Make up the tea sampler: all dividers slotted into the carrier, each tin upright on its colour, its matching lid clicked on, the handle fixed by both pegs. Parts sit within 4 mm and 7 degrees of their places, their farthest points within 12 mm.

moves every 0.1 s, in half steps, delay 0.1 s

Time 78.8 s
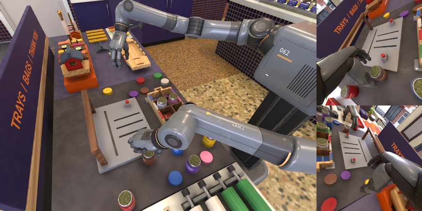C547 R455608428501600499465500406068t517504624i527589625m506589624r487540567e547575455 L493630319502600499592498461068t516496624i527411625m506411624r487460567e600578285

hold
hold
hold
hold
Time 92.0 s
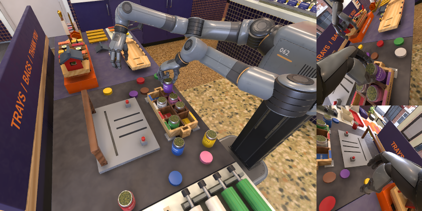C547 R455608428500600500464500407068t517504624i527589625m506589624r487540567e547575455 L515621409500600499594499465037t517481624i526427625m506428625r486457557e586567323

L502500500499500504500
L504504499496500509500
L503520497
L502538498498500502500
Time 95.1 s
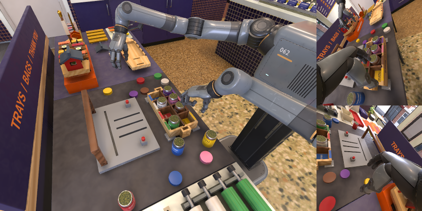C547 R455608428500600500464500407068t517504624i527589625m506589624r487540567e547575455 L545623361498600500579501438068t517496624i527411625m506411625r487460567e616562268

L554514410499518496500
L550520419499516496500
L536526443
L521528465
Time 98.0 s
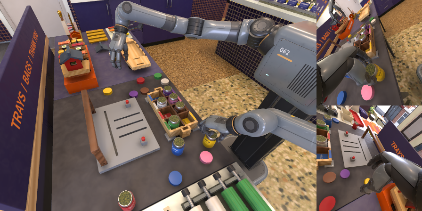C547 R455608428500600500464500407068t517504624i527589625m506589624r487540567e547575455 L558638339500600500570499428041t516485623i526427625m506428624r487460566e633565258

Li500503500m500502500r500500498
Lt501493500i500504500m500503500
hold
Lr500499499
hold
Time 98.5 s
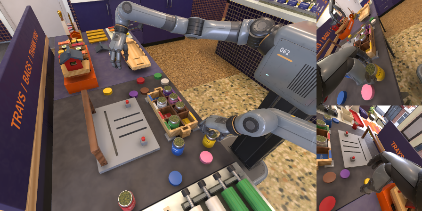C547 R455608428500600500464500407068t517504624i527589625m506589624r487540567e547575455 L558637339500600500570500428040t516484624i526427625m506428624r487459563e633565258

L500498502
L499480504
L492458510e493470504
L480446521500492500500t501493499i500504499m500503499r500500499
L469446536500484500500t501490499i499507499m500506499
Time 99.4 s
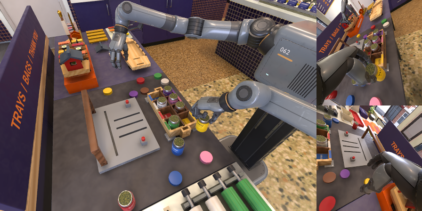C547 R455608428500600500464500407068t517504624i527589625m506589624r487540567e547575455 L544620354501600500586499450038t517483624i526428625m506429625r487459561e618561266

L451478554500468502500t501484497i499508498r500500499
L459490546500474502500t501483497i499509498m500508497
L472506531500484500500
L485520518t502482497i499510498m500509497r500499499
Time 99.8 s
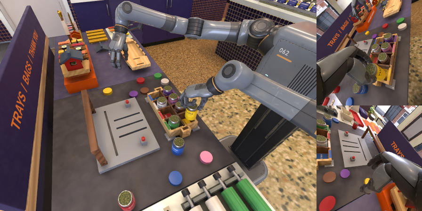C547 R455608428500600500464500407068t517504624i527589625m506589624r487540567e547575455 L537618363501600499593498464038t517483624i526428625m506428625r487459560e607561276

L494520510t502480496m500510497
L497510505
L498502502502500502500t502478495i499511497m500511496r500500499
hold
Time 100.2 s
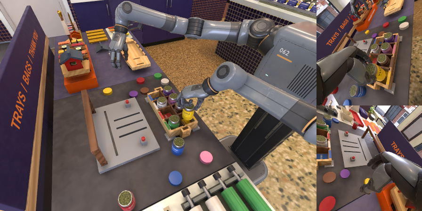C547 R455608428500600500464500407068t517504624i527589625m506589624r487540567e547575455 L535621364501600500594499465037t517482624i526428625m506428625r487458559e605563277

Lt503477495i499512498m500512496r500500499
Lt503476494i499512497r500500499
Lt503475494i499513497m500513495r500499499
Lt503474494m500514495r500499499
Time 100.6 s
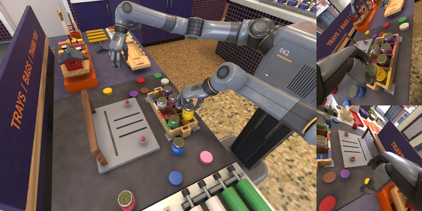C547 R455608428500600500464500407068t517504624i527589625m506589624r487540567e547575455 L535621364501600500593499464037t517482624i526428625m506428625r486457558e605563277

hold
Lt503473493i499514497r500500499
L500500500498500500500
L502502500495500505500
L502506500493500508500
L504522499
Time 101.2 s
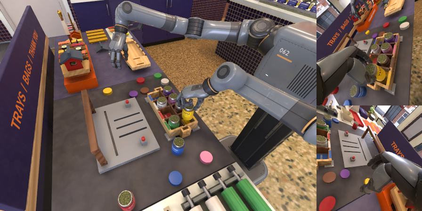C547 R455608428500600500464500407068t517504624i527589625m506589624r487540567e547575455 L535622364498600498593501465037t517482624i526428625m506428625r486457557e605563278

L504538499498500502500
L502548498e498522500
L500548498
L500538500
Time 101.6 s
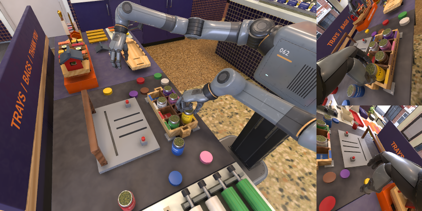C547 R455608428500600500464500407068t517504624i527589625m506589624r487540567e547575455 L536631364497600497593502464037t517482624i526428625m506428625r486457557e605568278

L500524500
L500510500
hold
hold
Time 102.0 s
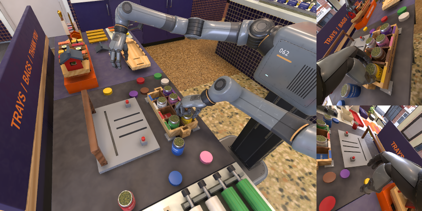C547 R455608428500600500464500407068t517504624i527589625m506589624r487540567e547575455 L536635364496600497593502464038t517483624i526427625m506428625r486457557e605571278

L500502500t502486498i499507499m500508498
L500504500t500499500i500501500m500501500
L502504500t500501500i500499500m500499500
L502502500t500501500i500498500m500498500
L502486500t500502500i500498500m500497500
L500466498t500503500i500498500m500497500
L495452485t500507500i501492500m500491500r500501504
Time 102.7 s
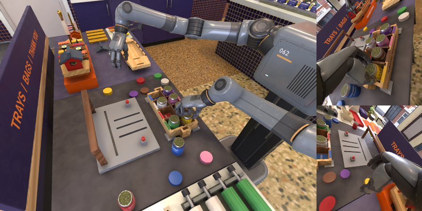C547 R455608428500600500464500407068t517504624i527589625m506589624r487540567e547575455 L536633364497600497593502464043t516485624i526425625m506426625r486457557e605569278

L489448468t500511500i501487500m500487500r500502506
L479460441502502498500i501488500m500488500r500502507e527464474
L470476419503504495500r500501505
L465490407r500500504
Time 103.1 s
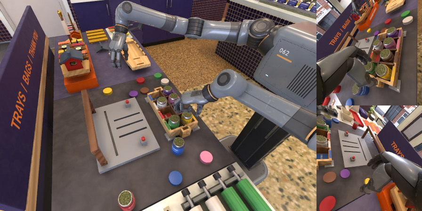C547 R455608428500600500464500407068t517504624i527589625m506589624r487540567e547575455 L531623352498600498593501463067t516495624i527412625m506412625r487460564e610562272

L466500409503502497500
L469512415503504495500
L473524424
L480530449
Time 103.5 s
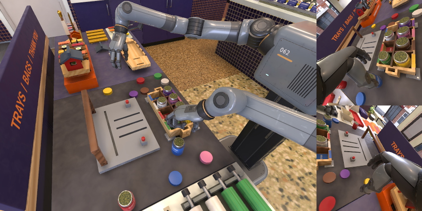C547 R455608428500600500464500407068t517504624i527589625m506589624r487540567e547575455 L525625335501600500592499461068t516496624i527411625m506411625r487459566e616562268

L490530474
L497522488
L499512494
hold
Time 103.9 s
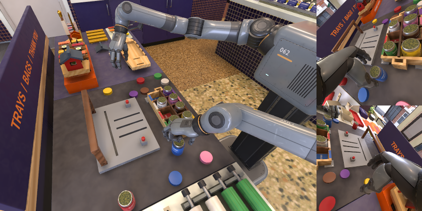C547 R455608428500600500464500407068t517504624i527589625m506589624r487540567e547575455 L523630329501600500592499461068t516496624i527411625m506411625r487459566e617564267

hold
hold
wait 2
L501514504t501495500i500503500m500505500e498500500
L501528506500502500500
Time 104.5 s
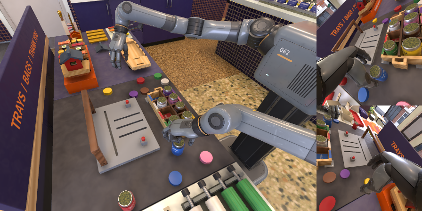C547 R455608428500600500464500407068t517504624i527589625m506589624r487540567e547575455 L523631329501600499592499461068t516496624i527411625m506411625r487459566e616564267

L503532503i500503500m500505500
L502530502t500496500i500503500m500505500
L500518500t500496500i500503500m500505500
Lt500496500i500504500m500506500
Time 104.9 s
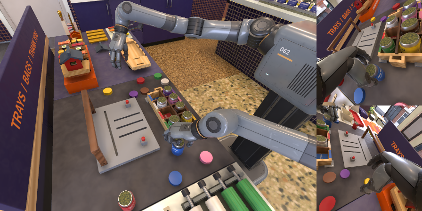C547 R455608428500600500464500407068t517504624i527589625m506589624r487540567e547575455 L523638330501600499592499460056t517490624i527416625m506419625r487459566e616568268

Lt500496500i500504500m500506500
Lt500496500i500504500m500506500
Lt500496500i500505500m500506500
Lt500496500i500505500m500506500
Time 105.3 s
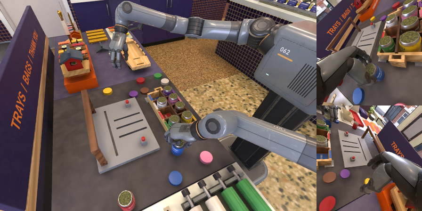C547 R455608428500600500464500407068t517504624i527589625m506589624r487540567e547575455 L523637330501600499592499460045t517485624i526421625m506426625r487459566e616568268

Lt500496500i499506500m500506500
Lt500501500i499506500m500501499
Li499506500
Li499507500
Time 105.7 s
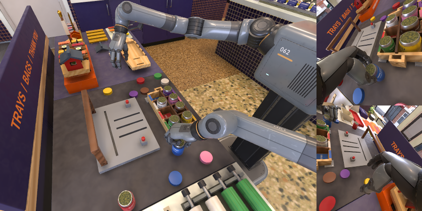C547 R455608428500600500464500407068t517504624i527589625m506589624r487540567e547575455 L523637330501600499592499460042t517486624i526427625m506428625r487459566e616568268

L502496500t500499500i500502500m500501500
L500476502t500488499i500505499m500505499r500500499
L499448504t501477496i499509497m500509497r500500497
L494422520t502471493i499513496m500512495
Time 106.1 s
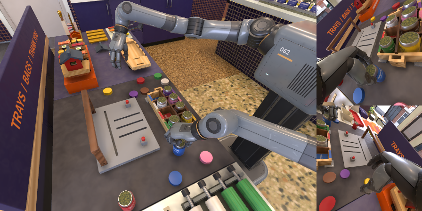C547 R455608428500600500464500407068t517504624i527589625m506589624r487540567e547575455 L523632330501600500592499460038t517484624i526430625m506429624r487459565e616565268

L490408537t502473494m500512496r500500497e485452516
L482412557500500500500t503473494i499514497m500514496r500500497
L477422573500498500500
L474438586r500500497
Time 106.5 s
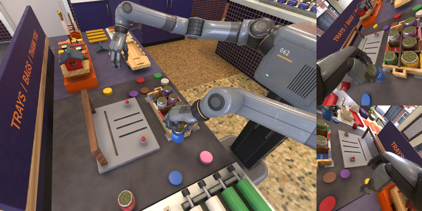C547 R455608428500600500464500407068t517504624i527589625m506589624r487540567e547575455 L520616340501600500592499461037t516483624i526430625m506430624r487459562e610556273

L471452592500498500500
L468462597500498500500t503472493i499514496r500499497e444482572
L469470601500498500500e449480577
L470478603e453488582
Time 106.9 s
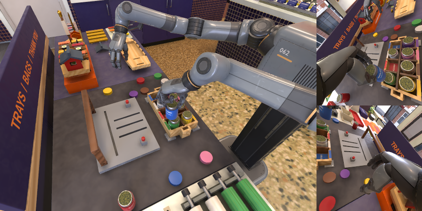C547 R455608428500600500464500407068t517504624i527589625m506589624r487540567e547575455 L513606360501600499593499462036t517483624i526430625m506430625r487459559e598552289

L469482601500498502500r500499498e456496588
L467488602e462498595
L467498602500498502500e467504602
L470514597500498500500e477512599
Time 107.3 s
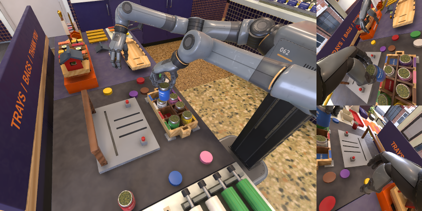C547 R455608428500600500464500407068t517504624i527589625m506589624r487540567e547575455 L505603385501600499593498464036t517483624i526430625m506430625r486458557e589552310

L474532586
L480554566500498502500
L486568546
L491562523
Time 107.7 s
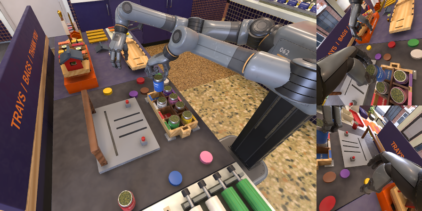C547 R455608428500600500464500407068t517504624i527589625m506589624r487540567e547575455 L501613401502600499594498465036t517483624i526430625m506430625r486457556e587559328

L495548507e501514512
L498532500t503476495i499512497m500512496e501498506
L500516500t502479496i499511497m500511496e501494504
Lt502480497i499510498m500510497e502494500
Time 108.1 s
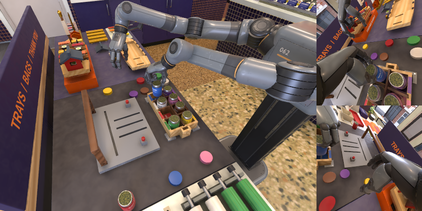C547 R455608428500600500464500407068t517504624i527589625m506589624r487540567e547575455 L500621402501600499594499465037t517483624i526430625m506430625r486457556e587560330

L502500500t502480496
hold
hold
hold
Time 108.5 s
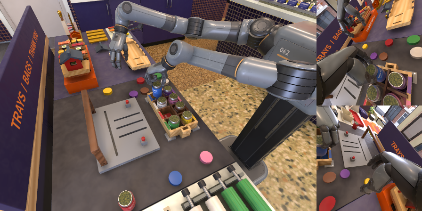C547 R455608428500600500464500407068t517504624i527589625m506589624r487540567e547575455 L500621402501600499594499465037t517484624i526430625m506430625r486457556e587560330

L498500502497500505500
L499506504494500510500
L501520504495500507500
L500536500
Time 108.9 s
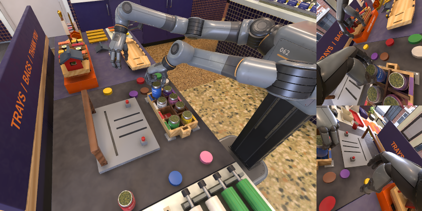C547 R455608428500600500464500407068t517504624i527589625m506589624r487540567e547575455 L500623403496600496594502465037t517484624i526430625m506430625r486457556e587560331

L500548500
L500548500
L502538500
L500522500
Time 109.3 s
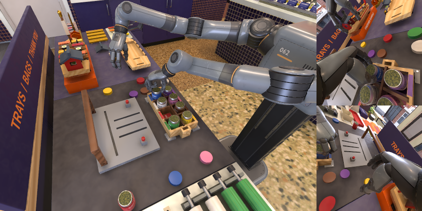C547 R455608428500600500464500407068t517504624i527589625m506589624r487540567e547575455 L500633403496600496594502465035t517482624i526430625m506431624r486457556e587566332

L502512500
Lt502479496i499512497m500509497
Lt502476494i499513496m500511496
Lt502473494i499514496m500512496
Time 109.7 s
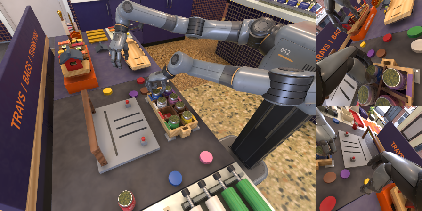C547 R455607428500600500464500407068t517504624i527589625m506589624r487540567e547575455 L500633403495600497593503465035t517483624i526431625m506431624r486457556e587566332

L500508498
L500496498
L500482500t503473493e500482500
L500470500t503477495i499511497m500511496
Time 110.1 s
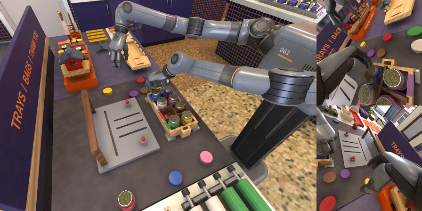C547 R455608428500600500464500407068t517504624i527589625m506589624r487540567e547575455 L499631403496600496594503465031t517479623i525433624m506430625r486457556e587565331

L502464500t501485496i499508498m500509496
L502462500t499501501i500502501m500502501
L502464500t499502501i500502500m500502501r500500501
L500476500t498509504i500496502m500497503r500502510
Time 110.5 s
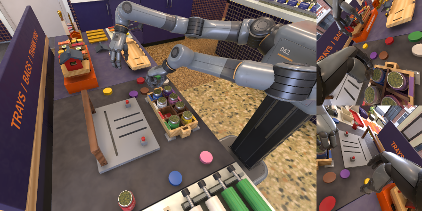C547 R455608428500600500464500407068t517504624i527589625m506589624r487540567e547575455 L500623403496600496594502465004t518464620i524443622m506442622r486458557e587561331

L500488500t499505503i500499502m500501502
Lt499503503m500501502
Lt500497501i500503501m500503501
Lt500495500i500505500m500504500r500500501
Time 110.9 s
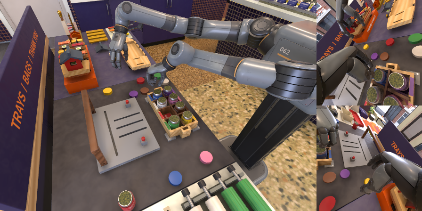C547 R455608428500600500464500407068t517504624i527589625m506589624r487540567e547575455 L500622403496600496594502465008t517467624i524442625m506442625r487459566e587560330

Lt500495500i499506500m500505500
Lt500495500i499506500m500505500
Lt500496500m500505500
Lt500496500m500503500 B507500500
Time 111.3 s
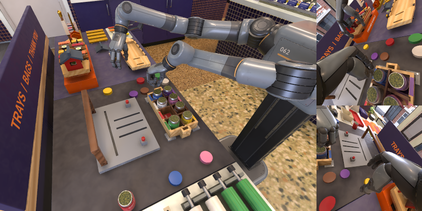C547 R455608428500600500464500407068t517504624i527589625m506589624r487540567e547575455 L500622403496600496594502465000t517462624i524448625m506447625r487460567e587560330

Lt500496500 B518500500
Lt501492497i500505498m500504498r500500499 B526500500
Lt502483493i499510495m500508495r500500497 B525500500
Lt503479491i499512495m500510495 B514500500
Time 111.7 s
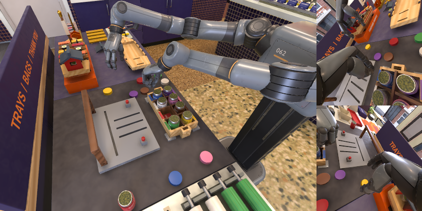C547 R446608424500600500464500407068t517504624i527589625m506589624r487540567e539575452 L491623399497600496594502465000t517459623i524449625m506451624r487460566e578560327

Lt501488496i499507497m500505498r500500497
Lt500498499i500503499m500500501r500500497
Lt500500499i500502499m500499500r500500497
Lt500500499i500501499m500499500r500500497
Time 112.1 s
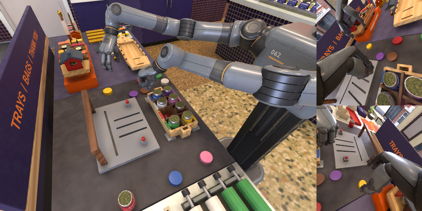C547 R447607425500600500464500407068t517504624i527589625m506589624r487540567e539575452 L492622399496600496593502465000t516459623i524448625m506451624r487459562e577560326

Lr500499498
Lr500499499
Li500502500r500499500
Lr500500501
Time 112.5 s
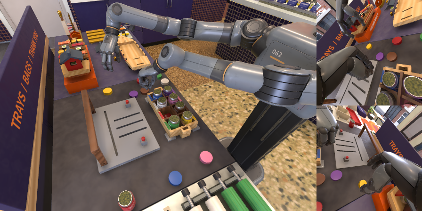C547 R445608424500600500464500407068t517504624i527589625m506589624r487540567e538575451 L490623398497600496594502465000t517460622i524448625m506450624r487459560e577560326

Lt500498500
L502496498
L497484484t500506501i501494501m500492502r500500502
L493468467t500521502i502479502m500478503r500501504
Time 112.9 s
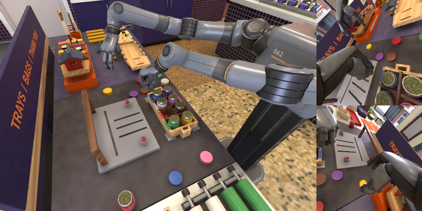C547 R446608424500600500464500407068t517504624i527589625m506589624r487540567e538575451 L491621398496600496594502465000t516460623i524447625m506449624r487459561e577559325

L492466438500496500500t500533501i503468501m500468501r500501505
L493474411502492500500t500530500i503470499m500469499r500501504
L490486398502490498500i502481498e511484428
L487494394502490498500m500490499e512490432
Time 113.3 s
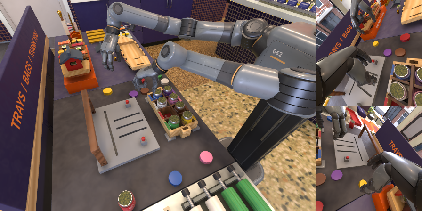C547 R446608424500600500464500407068t517504624i527589625m506589624r487540567e538575451 L488615377497600497595502470064t516494624i527413625m506413625r487460566e579555311

L487500396502490498500e516492433
L487506396502490498500
L487506396500490500500
L489506396500492500500
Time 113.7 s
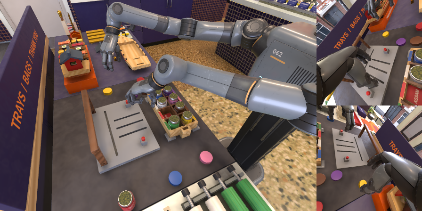C547 R446608424500600500464500407068t517504624i527589625m506589624r487540567e538575451 L486616357498600498597502477068t516496624i527411625m506411625r487460566e582555297

L489506396500492498500
L487506396502490498500e520498459
L487506396502490500500
L488506398500492500500
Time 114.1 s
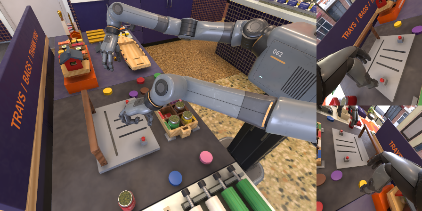C547 R446608424500600500464500407068t517504624i527589625m506589624r487540567e538575451 L483618335499600499599501483068t516496624i527411625m506411625r487460566e587556287

L487506396500492500500
L487506396502490500500
L487508396502490498500
L487508396500490498500e509506486
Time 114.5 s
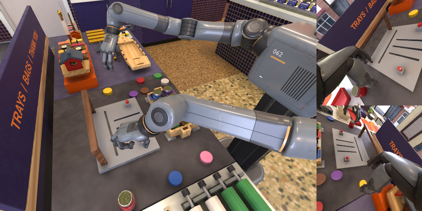C547 R446608424500600500464500407068t517504624i527589625m506589624r487540567e538575451 L480620309500600499600500491068t516496624i527411625m506411625r487460566e590559281

L487512396500490500500e508508488
L488516398500488500500e503516493
L489524406502490500500e500524498
L490528418502494500500
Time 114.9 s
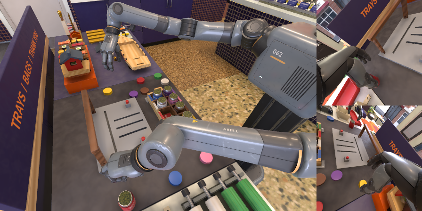C547 R446608424500600500464500407068t517504624i527589625m506589624r487540567e538575451 L478624287500600501600500498068t516496624i527411625m506411625r487460566e591562279

L493532442
L497534466498498500500
L498524484
L500512492
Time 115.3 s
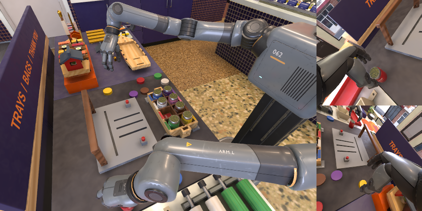C547 R446608424500600500464500407068t517504624i527589625m506589624r487540567e538575451 L477630281500600500600500499068t516496624i527411625m506411625r487460566e590567281

L499504496
hold
hold
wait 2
L500514500500500498500t500495500i500504500m500505500
